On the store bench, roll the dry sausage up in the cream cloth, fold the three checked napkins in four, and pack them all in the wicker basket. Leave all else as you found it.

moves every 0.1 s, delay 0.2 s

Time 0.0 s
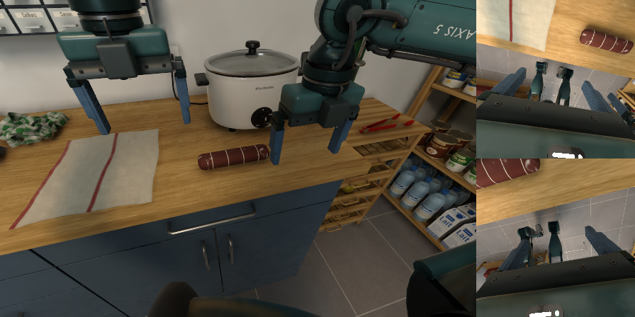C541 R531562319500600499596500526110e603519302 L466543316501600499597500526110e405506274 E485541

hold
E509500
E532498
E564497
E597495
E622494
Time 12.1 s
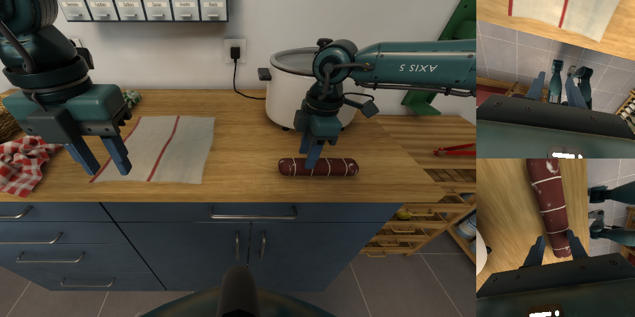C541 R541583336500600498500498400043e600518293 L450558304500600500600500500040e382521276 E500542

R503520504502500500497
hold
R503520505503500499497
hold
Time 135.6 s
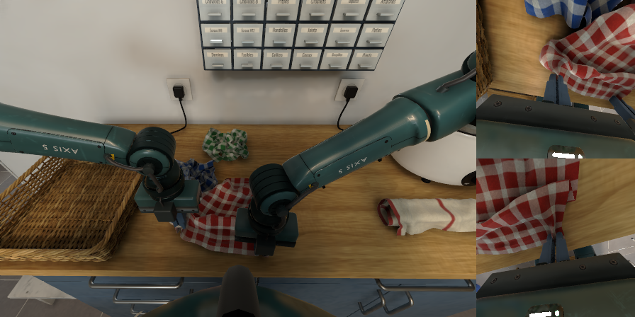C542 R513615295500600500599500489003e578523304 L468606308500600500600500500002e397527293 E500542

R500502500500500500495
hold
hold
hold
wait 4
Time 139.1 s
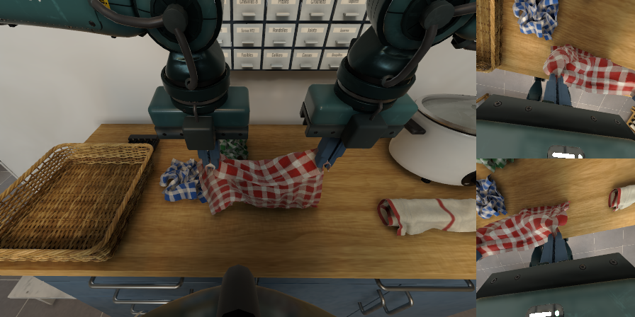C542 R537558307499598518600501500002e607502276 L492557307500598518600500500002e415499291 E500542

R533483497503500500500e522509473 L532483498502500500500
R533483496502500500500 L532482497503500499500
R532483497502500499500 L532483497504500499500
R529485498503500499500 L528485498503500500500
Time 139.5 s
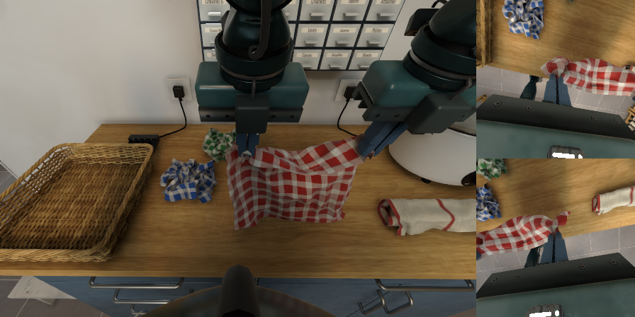C542 R551550306499598522600501500002e618506265 L506550306500598521600501500002e428493291 E500542

R524487498503500500500 L524487499503500500500
R517491498 L517491499
R511494499 L510494499
L504497500
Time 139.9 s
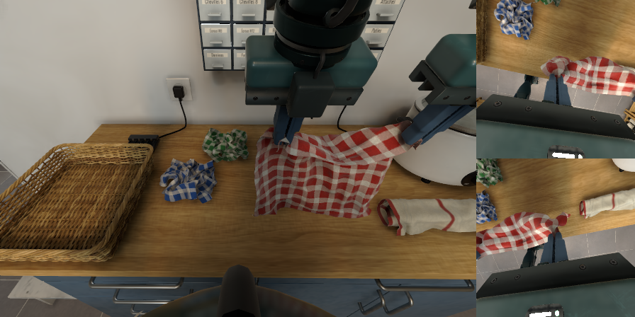C542 R563544305499597526600501500002e625512256 L518544305500597526600500499002e441490290 E500542

hold
hold
R500500500
hold
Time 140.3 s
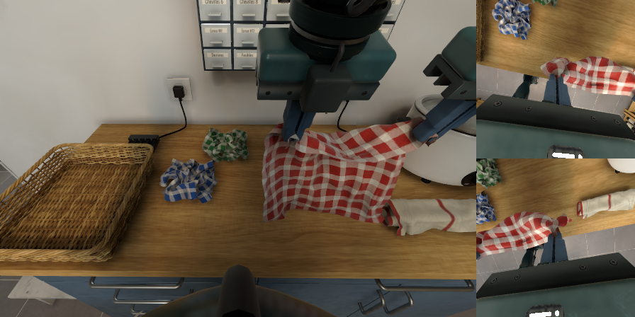C542 R565543304500597526600500500002e626514255 L520542304500597526600500499002e443489290 E500542

hold
hold
hold
hold
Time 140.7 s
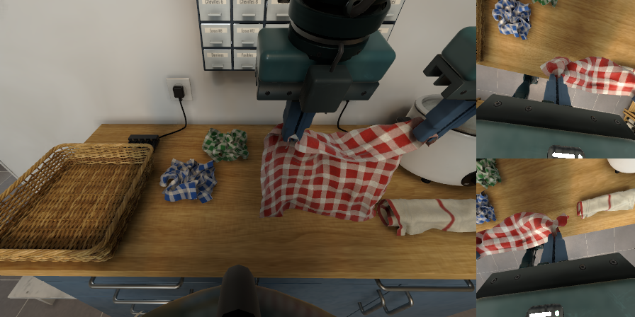C542 R565543304500597526600500500002e626514255 L520542304500597526600500499002e443489290 E500542

hold
hold
hold
hold
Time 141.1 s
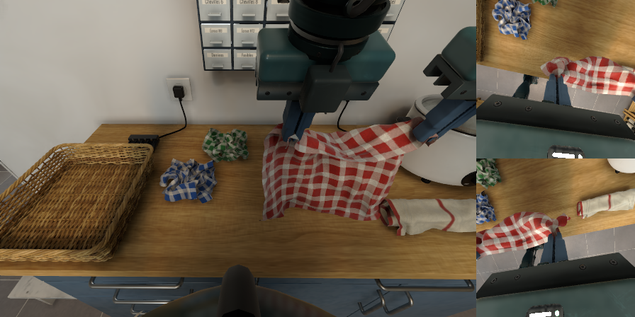C542 R565543304500597526600500500002e626514255 L520543304500597526600500499002e443489290 E500542

hold
hold
hold
hold
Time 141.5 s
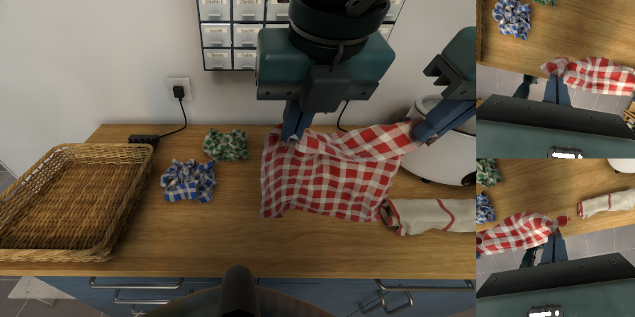C542 R565543304500597526600500500002e626514255 L520543304500597526600500499002e443489290 E500542

hold
hold
hold
hold
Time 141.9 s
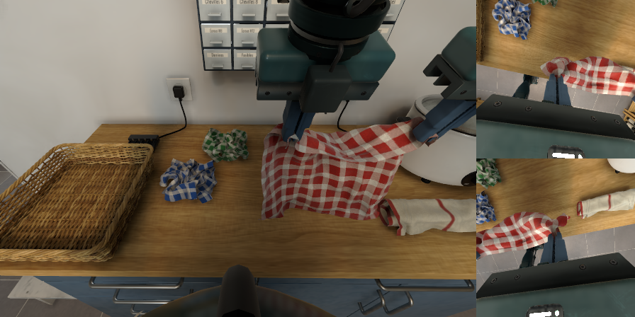C542 R565543304500597526600500500002e626514255 L520543304500597526600500499002e443489290 E500542

R498504490495500500500 L497504490495499500500
R496508480491500500500 L494508480490499500500
R495509476489500500500e499497499 L493510476489500500500e493504503
R495509476488500499500 L494510476489500500500
R496510479488500500500 L494510479488500500500
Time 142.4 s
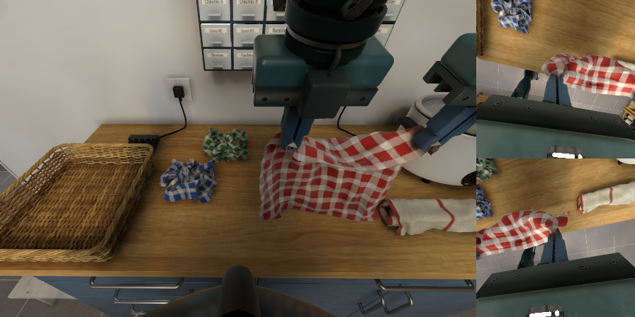C542 R563545299500598517600500500002e626513254 L518545299500599517600500500002e441491291 E500542

R497511483489500500500 L495510483489500500500
R498512489493500500500 L496511489493500500500
R499512496 L498512495
R499513502 L499514502
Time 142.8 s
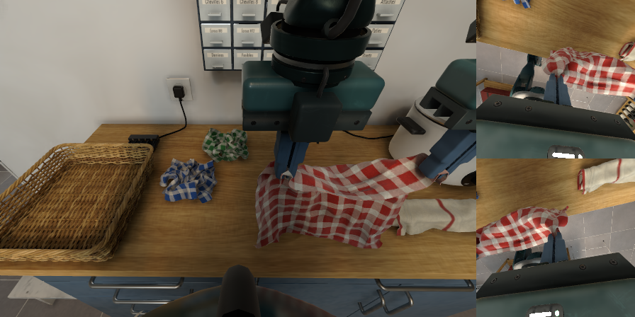C542 R562549291500600502600500500002e626513255 L516548291500600502600500500002e440493293 E500542

R500514507 L500514507
R500514512 L500514512
R500514514 L500514514
R500513516 L500513516
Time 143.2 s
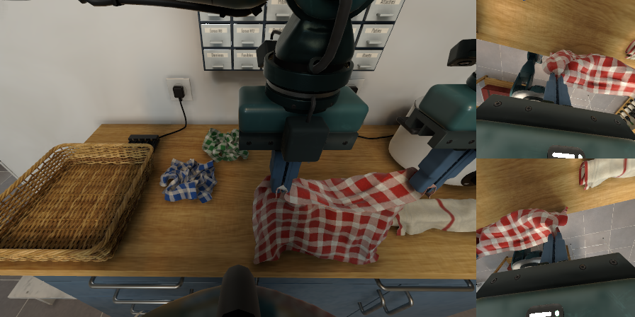C542 R562555292500600500600500500002e626516257 L515555292500600500600500500002e439497296 E500542

R500513517e497499507 L500512517
R500513518e496498507 L500513518
R500513518 L500513518e501507504
R500513518 L499514517e501507504
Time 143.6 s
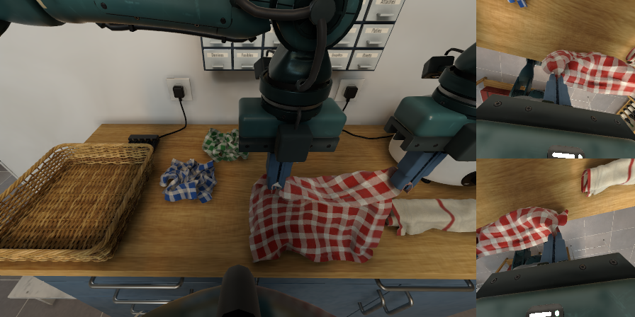C542 R562561298500600500600500500002e625516260 L515560298500600500600500500002e439500298 E500542

R500513517 L500513517e501507504
R500514517 L500514517
R500514517 L500514517
R500514517 L500514517
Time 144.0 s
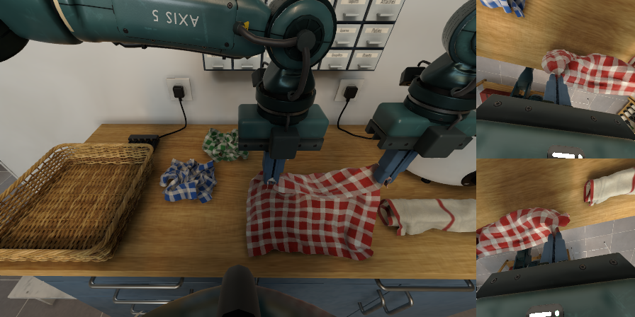C542 R562566306500600500600500500002e623516263 L515566306500600500600500500002e439504300 E500542

R500514517 L500514517
R500514517 L500514517
R500513517 L500513517
R500513516 L500513516
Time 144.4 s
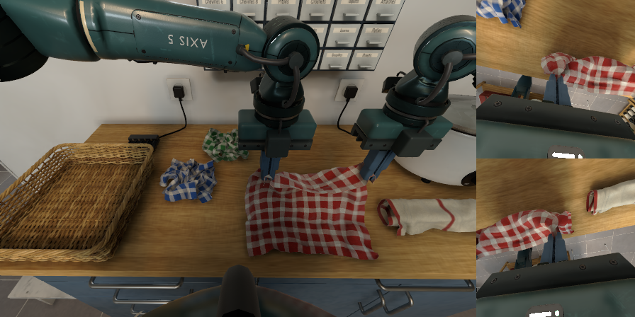C542 R562574314500600500600500500002e621518269 L515573314500600500600500500002e440509303 E500542

R500513516 L500513516
R500513516 L500513516
R500512516 L499513516
R500512516 L499512516
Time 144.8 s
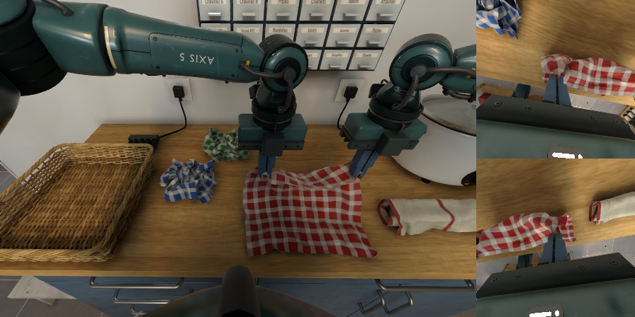C542 R562579320500600500600500500002e619519273 L515578320500600500600500500002e441513304 E500542

R500513515e493500509 L500512515
R500513515 L501512515
R500511515 L500512515
R500507509 L500508509
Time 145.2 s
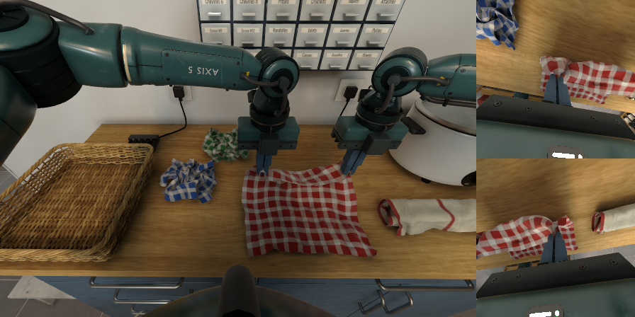C542 R562584327500600500600500500002e616520277 L515584327500600500600500500002e443517305 E500542

R500503503 L500503503
hold
hold
hold
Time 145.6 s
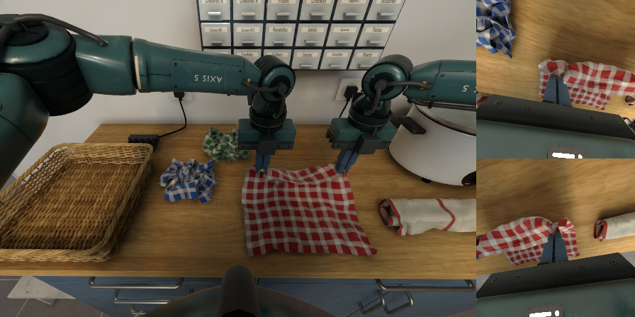C542 R562588331500600500600500500002e615521280 L515587331500600500600500500002e444520306 E500542

hold
R502500492 L501500492
R505500485 L502500485e500492498
R506500483 L503500483e500493498
R506501483 L503501483
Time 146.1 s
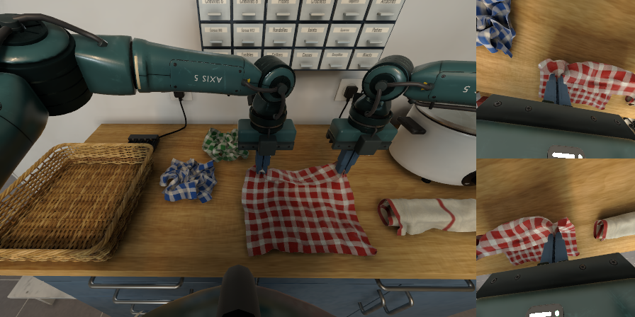C542 R562588330500600500600500500002e615521278 L515587330500600500600500500002e444519306 E500542

R505502483 L502502483499500500500
R504503483 L502503483
R503505483 L502505483
R502508483 L501507483
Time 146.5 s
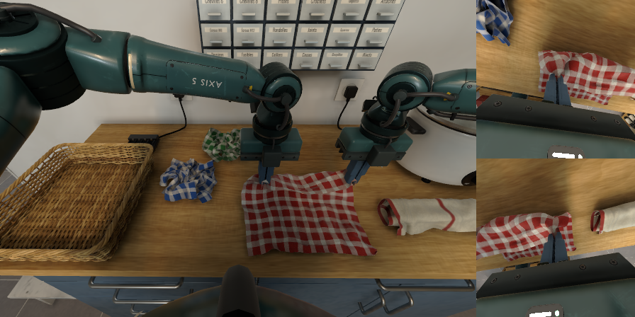C542 R564588322500600500600500500002e620522273 L516588322500600500600500500002e444517305 E500542

R501510483 L500509483
R501510483 L500511483
R500511484 L500512483
R500512484 L500512484
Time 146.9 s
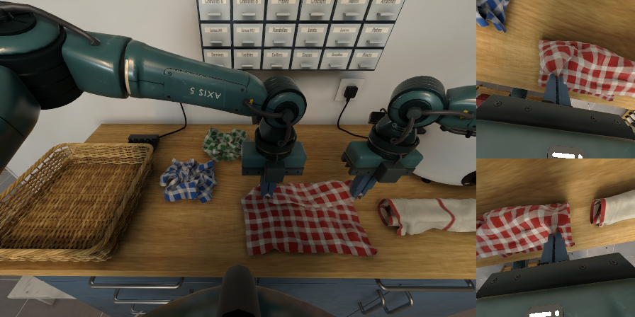C542 R565591315500600500600500500002e623524269 L517590315500600500600500500002e443517305 E500542

R500513485 L500513485
R500514486e503503495 L500514485
R500514487 L500514486
R500515487 L500514487
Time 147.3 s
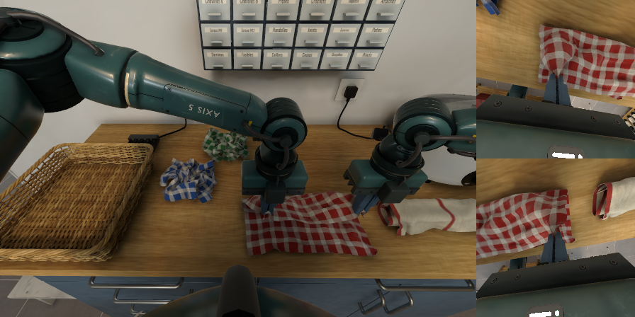C542 R565597307500600500600500500002e626527265 L517597307500600500600500500002e444519306 E500542

R500515487 L500515488
R500514489 L500514489
R500513491 L500513490e506501500
R500512492 L500512492
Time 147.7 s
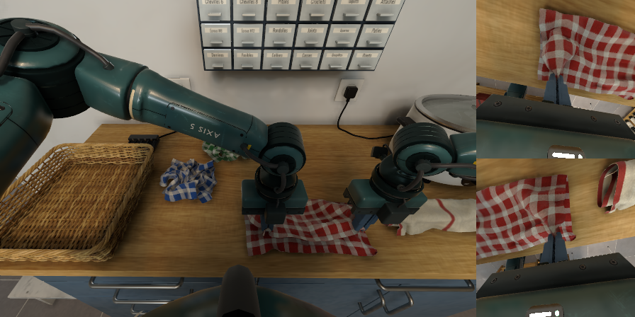C542 R565603302500600500600500500002e627530263 L517603302500600500600500500002e445521307 E500542

R501511493 L500511493
R500510494 L500510494
R500511494 L500510495
R500511496 L500510496
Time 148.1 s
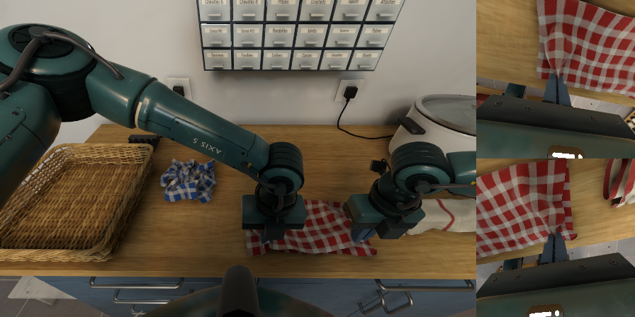C542 R565608298500600500600500500002e628532262 L517608298500600500600500500002e447522307 E500542

R500510497 L500510497
R500509498e499509501 L500510497
R500506499 L500506498
hold
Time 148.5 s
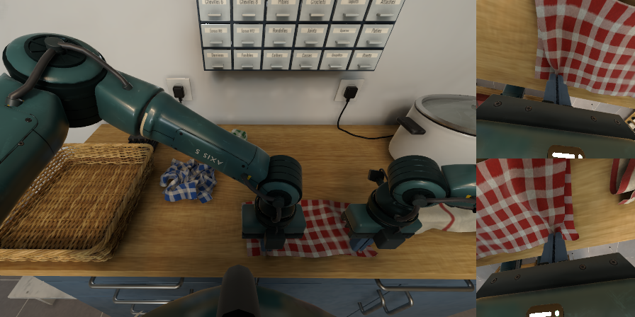C542 R565613296500600500600500500002e628535263 L517613296500600500600500500002e449525307 E500542

hold
hold
R500502499 L500502501
R500503498 L500504501
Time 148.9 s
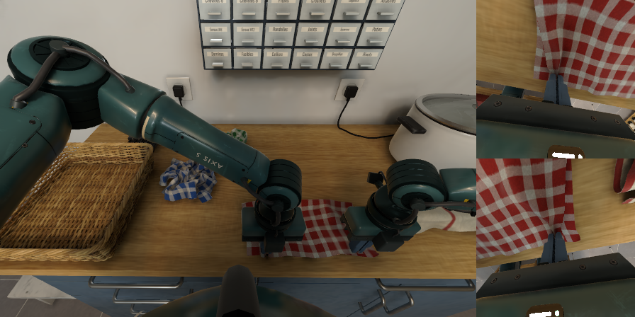C542 R565614296500600500600500500002e628535262 L517613296500600500600500500002e449525307 E500542

L500503501
R500501499500500500510 L499501501500500500510
R502501500500500500506 L498501501500500500506
R503501500500500500505 L497501500500500500506
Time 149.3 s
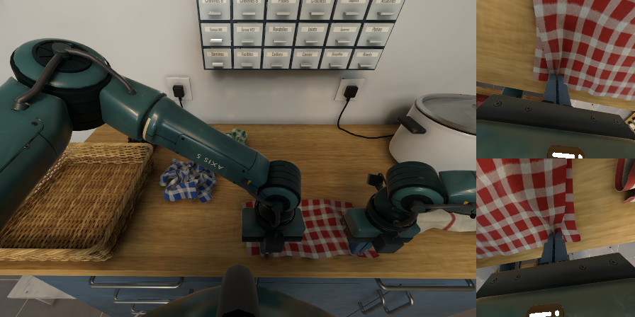C542 R565615296500600500600500500007e628535262 L517614296500600500600500500005e449526307 E500542

R504501500 L497501500
R504501500500500499508 L497501500500500501510
R504501500 L496501500
R503501500500500500505 L496501499500500500505
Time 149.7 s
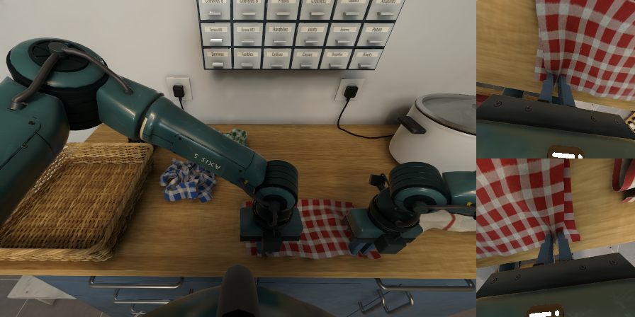C542 R567615295500600500600500500018e629536261 L516614296500600500600500500018e448525307 E500542

R503501500 L496501500
R504501501500500500507 L496501500500500500506
R504501501 L496501500
R504501500500500500505 L496501500500500500506
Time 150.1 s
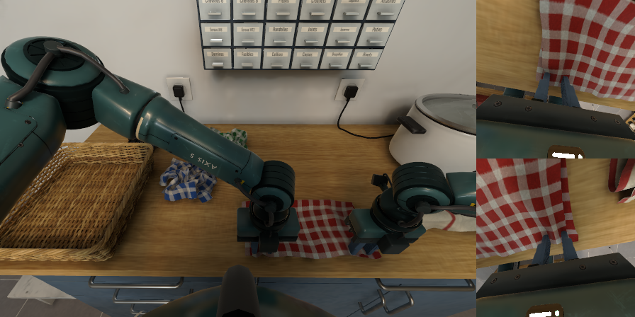C542 R568615295500600500600500500027e629536260 L515614296500600500600500500027e447525307 E500542

R504501500 L496501500
R503501500 L497501500
L498501500
hold
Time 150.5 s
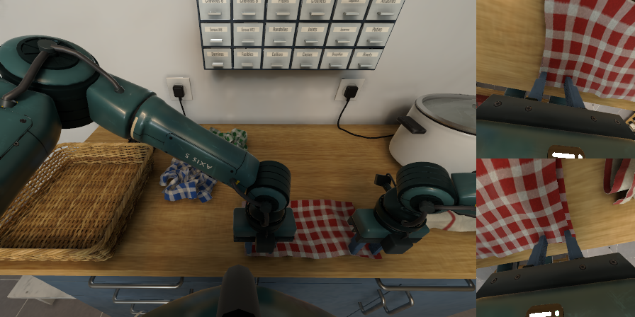C542 R569615295500600500600500500035e630536258 L513614296501600500600499500035e446525307 E500542

hold
R501500501 L500500500
R501496500 L500496500
R501491500 L500492500
R500488500 L500489500
